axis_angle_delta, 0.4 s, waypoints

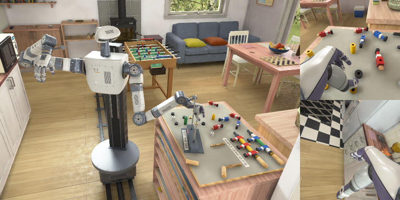R 360 -270 355, 0 0 -100, 100 0 0, 96, tips 15 -12 123, 21 106 124, 4 106 125, -13 107 122, -28 104 102. L 168 719 59, 28 46 -84, 83 -56 -2, 25, tips 15 -19 124, 15 -75 125, 6 -43 74, -10 -40 65, -22 -39 60. Base. Camera 1520 584 932, -86 -15 -49, -18 98 2

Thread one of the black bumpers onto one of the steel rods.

right position: 0.0 0.0 0.0
left position: 1.1 1.7 -3.3; rotation: -0.50 -0.07 0.87 0.1; gripper: 2.5; thumb: 0.0 0.0 0.0; index: 0.0 0.0 0.0; middle: 0.0 0.0 -0.1; ring: 0.0 0.0 0.0; little: 0.1 0.0 0.0
base: 0.0 0.0 0.0
